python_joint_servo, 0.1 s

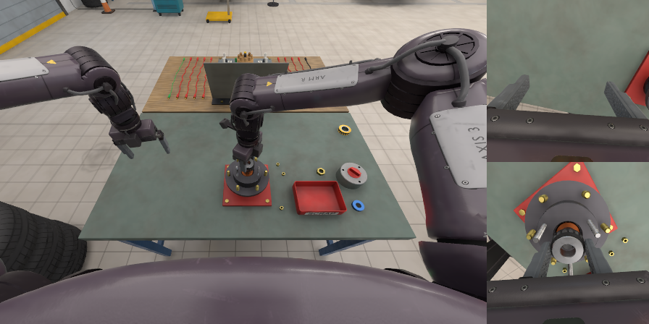R joints 105 10 -114 90 -69 14 -71, 481 -14 170, 0 -1 -100, 87 -50 1, 48. L joints 122 52 -131 99 -72 16 -38, 494 322 216, 0 0 -100, 18 -98 0, 110. Torso joints 784. Base. Head 0 55. Camera 129 2 684, 57 0 -82, 0 -100 0
right.servo_j([1.824, 0.182, -1.998, 1.566, -1.196, 0.242, -1.243])
right.gripper.move(0.048)
left.servo_j([2.131, 0.915, -2.293, 1.722, -1.259, 0.285, -0.657])
left.gripper.move(0.110)
torso.move(0.784)
base.move(0.000, 0.000, 0.000)
head.move(-0.001, 0.961)

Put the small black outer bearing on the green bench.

right.servo_j([1.882, 0.198, -1.961, 1.585, -1.245, 0.293, -1.245])
right.gripper.move(0.039)
head.move(0.001, 0.962)
